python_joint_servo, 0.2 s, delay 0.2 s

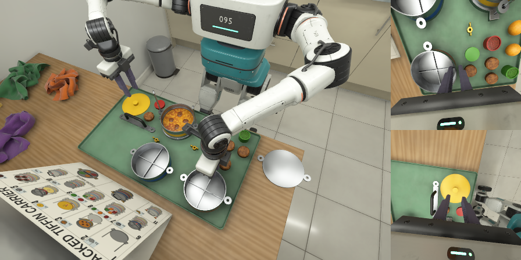R joints 117 56 -110 105 -75 89 -43, 441 -284 101, 0 1 -100, -100 1 0, 36. L joints 106 20 -116 64 -67 79 -52, 581 162 46, 0 0 -100, -100 0 0, 18. Torso joints 304. Base. Camera 782 253 679, -42 -30 -85, -47 88 -7
right.servo_j([2.047, 0.985, -1.918, 1.840, -1.303, 1.552, -0.753])
right.gripper.move(0.036)
left.servo_j([1.855, 0.350, -2.030, 1.119, -1.169, 1.383, -0.901])
left.gripper.move(0.018)
torso.move(0.304)
base.move(0.000, 0.000, 0.000)

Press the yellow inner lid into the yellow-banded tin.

right.servo_j([1.963, 1.005, -1.966, 1.855, -1.388, 1.458, -0.763])
left.gripper.move(0.000)
